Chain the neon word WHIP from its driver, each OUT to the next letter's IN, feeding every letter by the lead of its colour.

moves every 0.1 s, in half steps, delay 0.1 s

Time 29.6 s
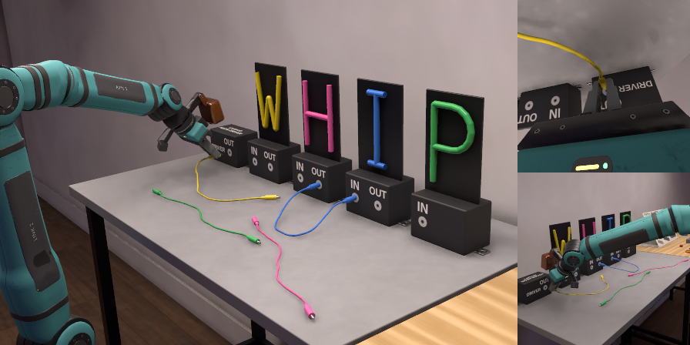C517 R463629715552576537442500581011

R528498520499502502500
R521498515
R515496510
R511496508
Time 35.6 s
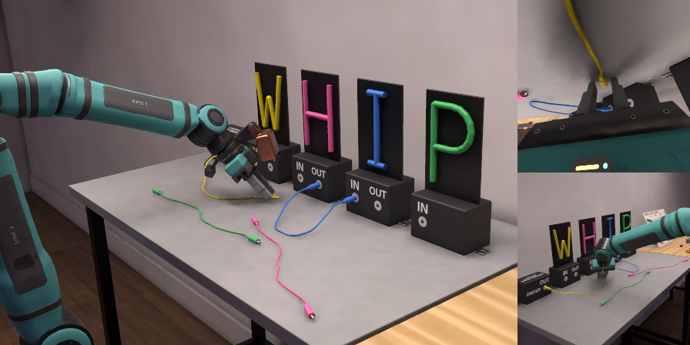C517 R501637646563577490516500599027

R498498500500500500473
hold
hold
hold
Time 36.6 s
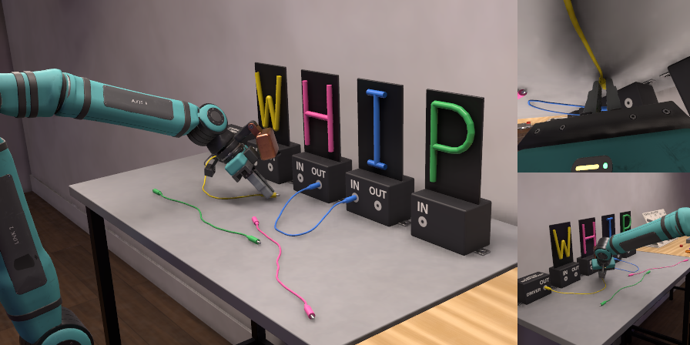C517 R501635646563577491514500599010

R442450577500458500500
R429464592502454500500
R422478600502450500500
R419486605502450500500
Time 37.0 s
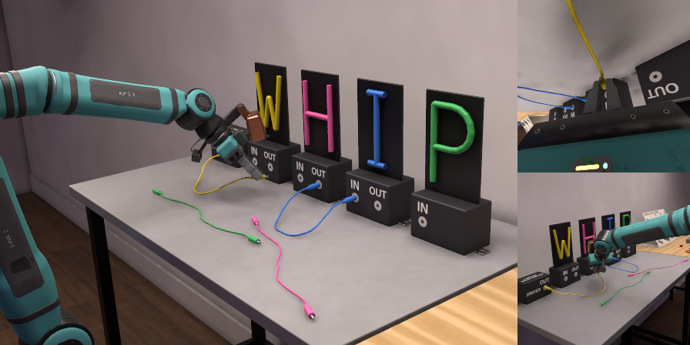C517 R493626657563577503494501600010

R421496606502448500500
R429502606502448500500
R454510599502450501500
R479514588502454501500
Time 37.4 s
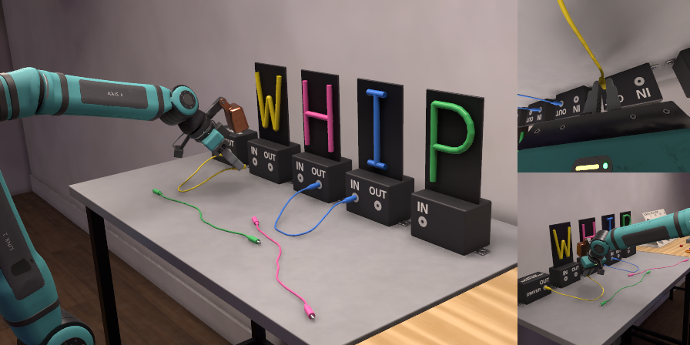C517 R481625674560577521466501594010

R506518570502464501500
R522516552500472500500
R523512532
R515506517500490500500
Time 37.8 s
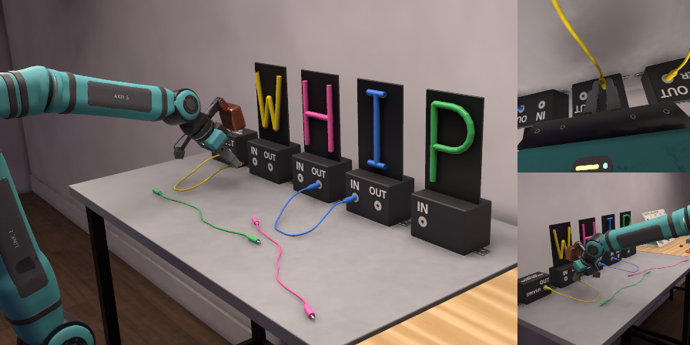C517 R480628687554577534446500584010

R507502507
hold
hold
hold
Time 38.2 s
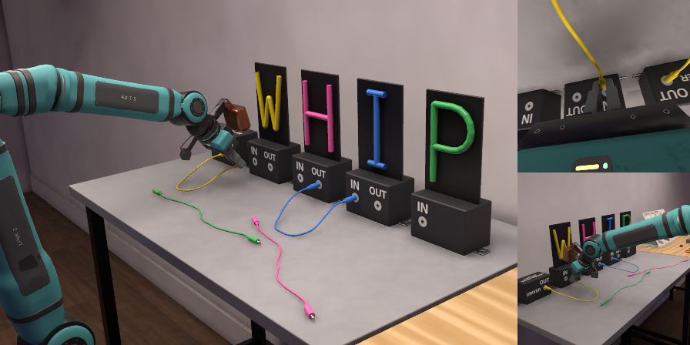C517 R482629689552577536442500582010

hold
R511496505
R521496512502502501500
R524496514
R520498514
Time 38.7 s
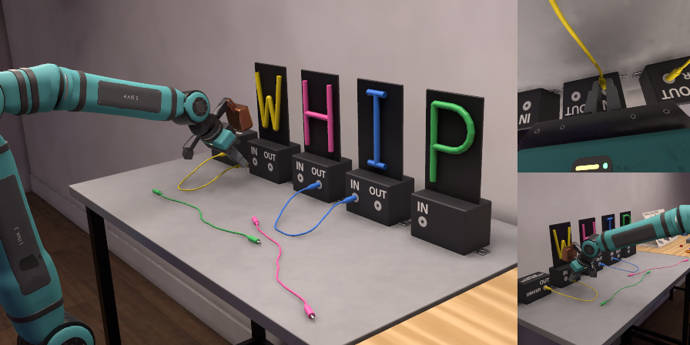C517 R484629690552577536443500582010

R513498509500500500500
R512496508
R512496508
R513496509
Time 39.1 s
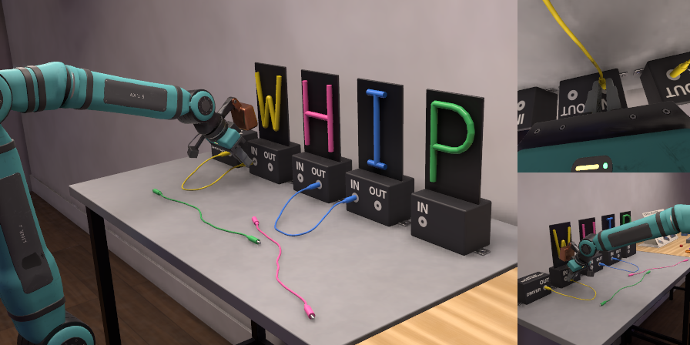C517 R486629692552578536443500582010

R515498510
R516498511
R516498511
R515498510
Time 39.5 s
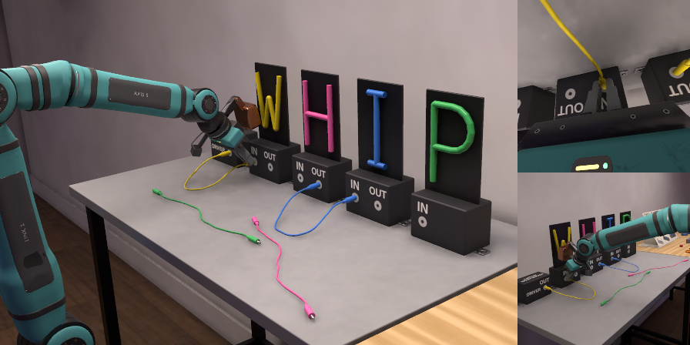C517 R488629693551578536443500582010

hold
hold
R507498505
R503498502
R500498500
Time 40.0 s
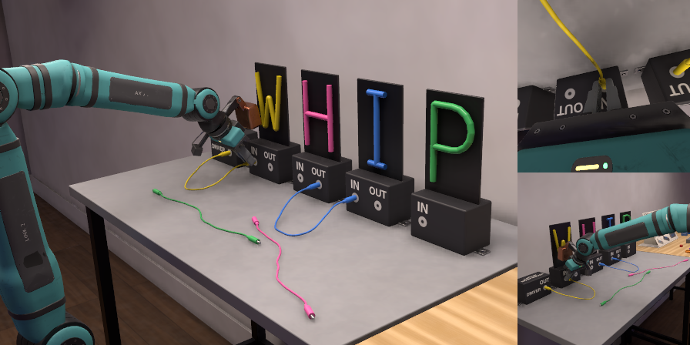C517 R488629693551579535443500582010

R498498499
hold
R498496499
hold
hold
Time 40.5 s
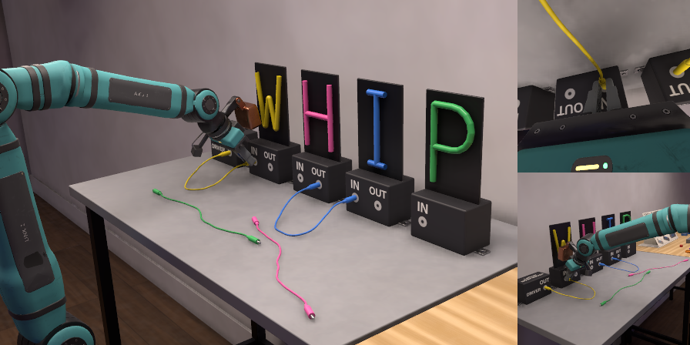C517 R488629693551578536443500582010

hold
R498496499501500498516
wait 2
R498498499500500500500
R491488489500504500500
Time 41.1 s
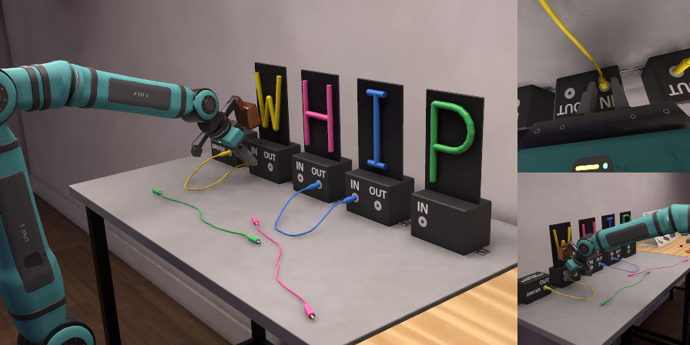C517 R488629693552577536443500582026

R478468475500510500500
R469452450500520500500
R469446424500532500500
R479454402500540500500
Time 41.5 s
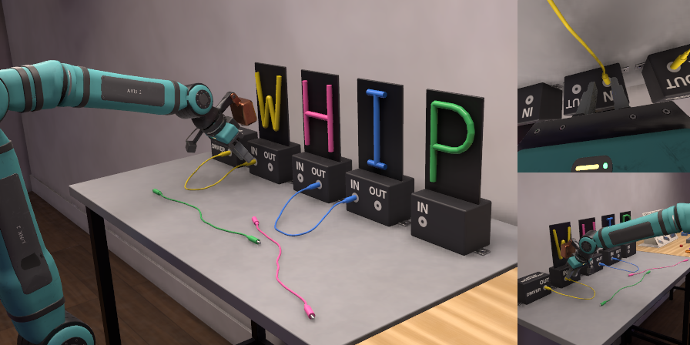C517 R485624689554578533448500586026

R490468388500546500500
R499478384500548500500
R504486380498550499500
R507488380499550497500
